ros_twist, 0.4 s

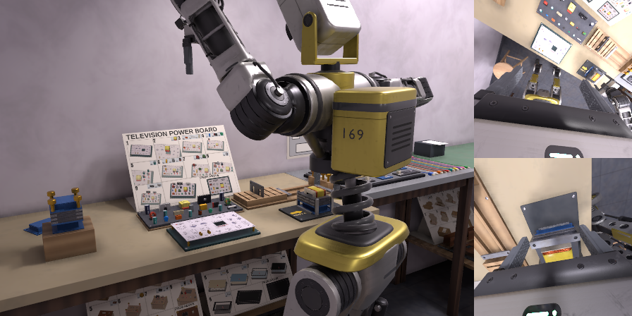R 281 -397 86, 0 0 -100, -95 31 0, 95. L 441 10 492, 0 0 -100, 0 -100 0, 110. Base. Camera -435 782 489, 68 -70 -22, -72 -70 -2

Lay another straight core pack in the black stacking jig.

right_twist: {linear: {x: 0.001, y: 0.005, z: -0.039}, angular: {x: 0.00, y: 0.00, z: 0.00}}
right_gripper: {position: 0.086}
left_twist: {linear: {x: 0.000, y: 0.000, z: 0.000}, angular: {x: 0.00, y: 0.00, z: 0.00}}
left_gripper: {position: 0.110}
cmd_vel: {linear: {x: 0.000, y: 0.000}, angular: {z: 0.000}}
